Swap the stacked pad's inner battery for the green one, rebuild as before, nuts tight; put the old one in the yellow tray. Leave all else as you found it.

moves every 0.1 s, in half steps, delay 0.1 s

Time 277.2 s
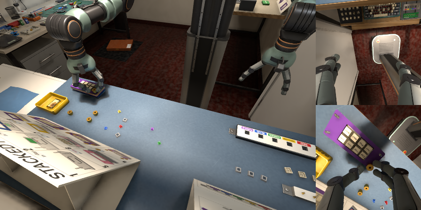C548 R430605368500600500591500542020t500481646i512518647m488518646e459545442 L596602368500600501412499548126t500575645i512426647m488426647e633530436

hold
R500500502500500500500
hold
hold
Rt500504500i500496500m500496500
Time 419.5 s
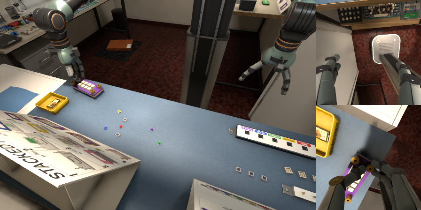C548 R408607389500600500492500600014t500484645i512515646m488515647e440530460 L596602368500600501412499548126t500575645i512426647m488426647e633530436

Rt500498500m500503500
Ri500501500m500501500
Ri500499500m500499500
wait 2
R500482502m500499500
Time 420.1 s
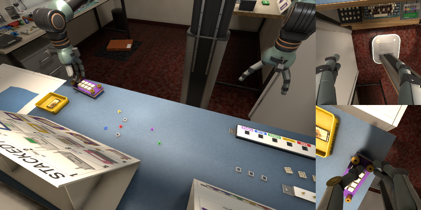C548 R408607389500600500492500600021t500481645i512518647m488519646e440530460 L596602368500600501412499548126t500575645i512426647m488426647e633530436

R502464502500494500500
R505462505500468500500
R504470509500436500500
R506478511500412500500
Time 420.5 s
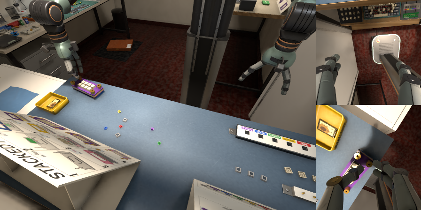C548 R408600390500600500475500597020t500481645i512518647m488518646e436526462 L596602368500600501412499548126t500575645i512426647m488426647e633530436

R506486513500400500500
R506488513500396500500
R506488513500396500500
R508488513500394500500
